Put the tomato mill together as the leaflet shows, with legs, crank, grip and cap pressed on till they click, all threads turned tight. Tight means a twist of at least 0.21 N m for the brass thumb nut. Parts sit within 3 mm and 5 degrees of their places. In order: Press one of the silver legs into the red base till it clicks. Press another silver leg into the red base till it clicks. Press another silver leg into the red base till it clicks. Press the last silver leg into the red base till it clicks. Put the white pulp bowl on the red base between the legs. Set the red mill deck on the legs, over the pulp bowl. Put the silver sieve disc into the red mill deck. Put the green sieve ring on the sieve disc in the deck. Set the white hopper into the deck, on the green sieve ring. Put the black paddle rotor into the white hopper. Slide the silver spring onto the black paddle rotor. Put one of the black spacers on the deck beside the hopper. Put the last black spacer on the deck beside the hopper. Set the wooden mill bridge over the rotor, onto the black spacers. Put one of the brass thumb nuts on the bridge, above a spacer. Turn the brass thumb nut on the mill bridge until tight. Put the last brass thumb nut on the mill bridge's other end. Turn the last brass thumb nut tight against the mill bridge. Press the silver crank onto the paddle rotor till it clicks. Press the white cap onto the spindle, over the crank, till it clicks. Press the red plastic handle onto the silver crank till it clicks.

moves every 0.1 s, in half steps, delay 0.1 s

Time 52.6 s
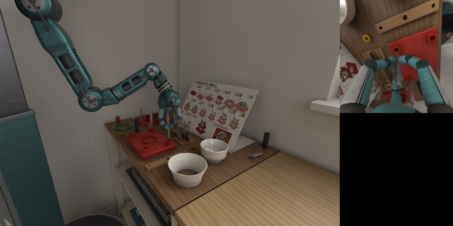C519 R499578431499600500404499530008t500490651i513507651m489506652e422543421

hold
hold
hold
R502504500501500504500
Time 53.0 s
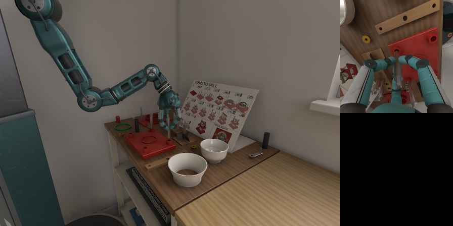C519 R499578431500600500405500530008t500490651i513507651m489506652e422543421

R504510499501500508500i460478461m540478460
R504516499i460478461m540479460
R502518500t500530477i460478461m540479460
R500518500i460478461m540479460
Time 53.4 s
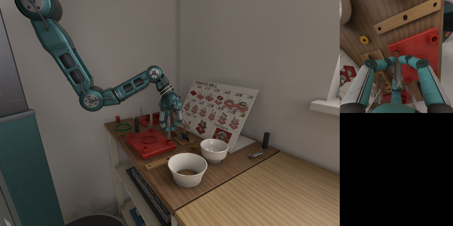C519 R499581431496600501405496530008t500490651i512507651m489506651e423543421

R498514500i460478461m540479460
R500508500i460478461m540479460
Ri460478461m540479460
Ri460478461m540479461
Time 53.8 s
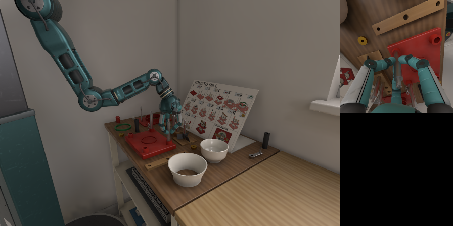C519 R499583431497600501405497530008t500489651i512507651m489506651e423543421

R500500500i460478461m540479461
Ri460478461m540479461
R500508500t500530478i460478461m540479461
R500518500i460478461m540479461
R500524500500500502500i460478461m540479461
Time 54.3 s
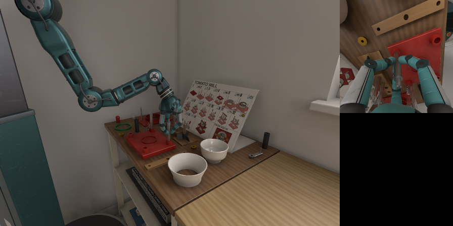C519 R499584431496600501405496530008t500489651i512507651m489506652e422543421

R498526500i460478461m540479461
R496530499501500504500i460478462m540479461
R496536499t500531476
R498536500499500504500
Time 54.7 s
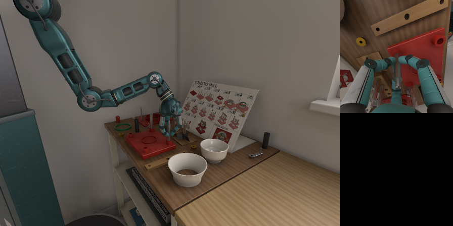C519 R499586431496600501405496530008t500490650i512507651m489506651e423543421

R498534500
R498524500
R500514500500500502500
R500504500500500500500
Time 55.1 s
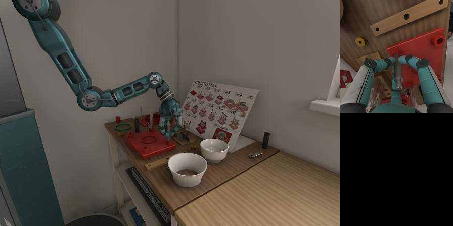C519 R499586431496600501405496530008t500490650i512507651m489506651e423543421

R500494500
R500494500
R502494500
hold
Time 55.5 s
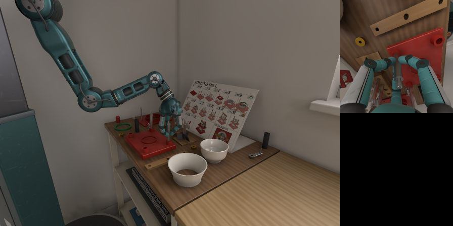C519 R499586431496600501405496530008t500490650i512507651m489506651e422543421

hold
R502496500t500517490i477487485m523487484
R502498500t500500499i499500500m501500500
Rt500499500i501500500m499500500
Rt500499500m499500500
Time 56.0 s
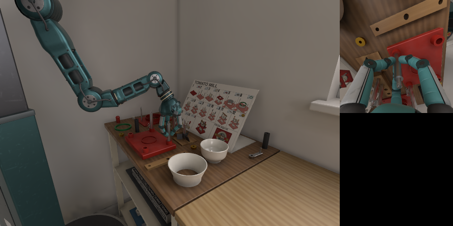C519 R499585431496600501405496530012t500488651i514508652m488507652e422543421

Rt500499499i500500499m499500499
R500498500t500498499i501501499m499501499
R498486500t500490501i507504500m492505500
R498470500t500488502i510506500m489506500
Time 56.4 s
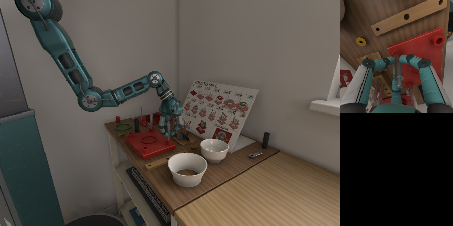C519 R499585431496600501405496530016t500486650i516509652m486508652e422543421

R500450500t500490502i508504501m491505501
R500432500t500494501i503502500
R500422502
R501426506500498500500
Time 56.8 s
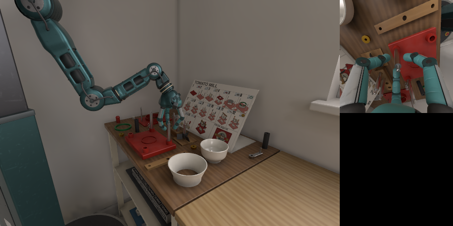C519 R499573431497600501405497530037t500474652i524514652m476514653e427541422

R503442524500496500500
R507464548500494500500m501500500
R511490577500492498500
R514510599500488498500
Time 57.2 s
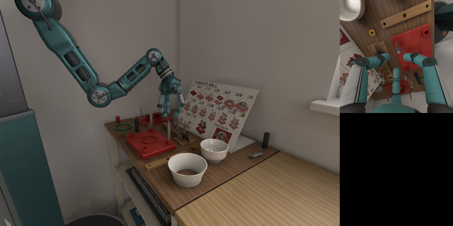C519 R500562437497600501404497527038t500473652i524514652m476514653e431539427

R515518611500486498500
R516518613500486498500t500501500i499500500
R513516607499488496500t500503499i496498499m505497498
R511516595501490496500t500501500i499500500m501500500
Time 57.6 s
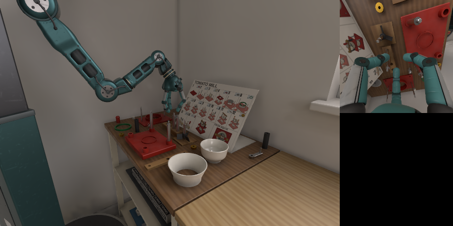C519 R503565458498600500402498519037t500473652i524514652m477513653e434536435

R509518563502492498500
R504518532m498501501
R501512510
hold
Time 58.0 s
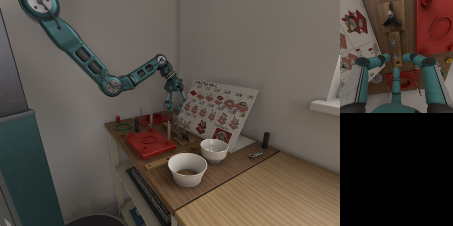C519 R505569473500600499401500513035t500474652i522513652m478513652e435533441

hold
hold
hold
R500510500
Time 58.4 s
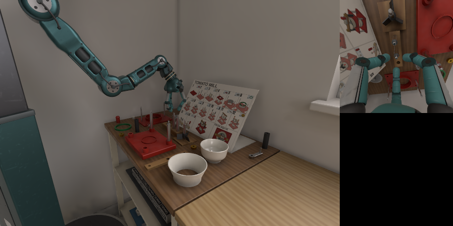C519 R505570473500600500401500513035t500474652i522513652m478513653e435533441

R500524500
R500544500
R502560500
R500568500
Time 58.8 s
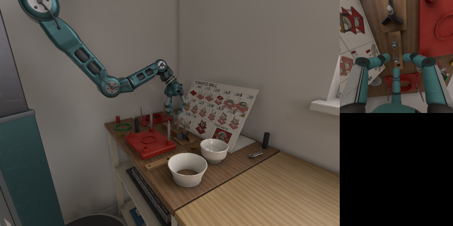C519 R506578473500600500401500513035t500474652i522513652m478513653e434534440

R500564500t500502500i499499500m503499500
R500548500t500504500i497498500m504497500
R500532500t500504500
R500516498t500504501i497498501m505497500
